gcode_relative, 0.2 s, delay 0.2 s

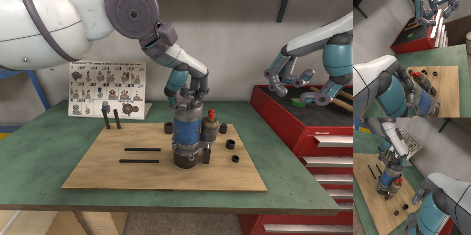R 568 -240 298, 0 0 -100, 85 53 0, 12, tips 24 36 134, 26 81 136, 9 54 93. L 632 -19 240, 0 1 -100, -63 77 1, 4, tips 24 -40 133, 26 -76 135, 9 -54 88. Base. Camera 256 2 437, 86 2 -52, 2 -100 0

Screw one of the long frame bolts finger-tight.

T1 G91 G1 X0.0 Y0.0 Z0.0 A0.0 B0.0 C0.0 S11.9
T2 G91 G1 X-0.1 Y0.4 Z0.0 A-0.2 B0.0 C18.1 S4.3
